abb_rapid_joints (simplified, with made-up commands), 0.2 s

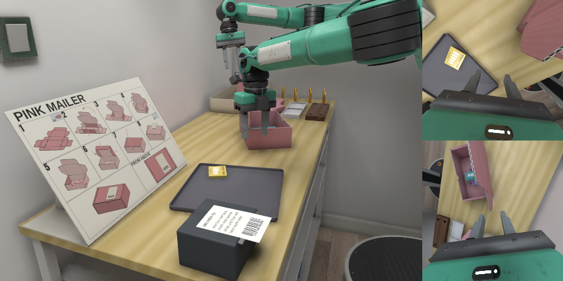R joints 84 23 -74 54 93 -98 -74, 751 -179 251, -14 23 -96, 96 27 -8, 36. L joints 81 39 -95 91 82 -79 0, 628 209 105, 1 -1 -100, -80 -60 0, 54. Torso joints 681. Base. Camera 544 1101 407, 22 -91 -34, -97 -22 -4
T_ROB_R: MoveAbsJ [84.3,23.0,-74.0,53.9,93.0,-98.0,-73.8], v10, fine, tool0;
T_ROB_R: g_MoveTo 36.4;
T_ROB_L: MoveAbsJ [80.7,39.4,-95.0,91.4,82.2,-78.6,0.3], v10, fine, tool0;
T_ROB_L: g_MoveTo 54.2;
Set_torso [680.7];
Set_base [0.0,0.0,0.0];

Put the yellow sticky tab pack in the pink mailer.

T_ROB_L: MoveAbsJ [80.1,38.7,-94.6,83.3,83.0,-77.6,-16.7], v300, fine, tool0;
Set_base [0.0,0.1,0.0];
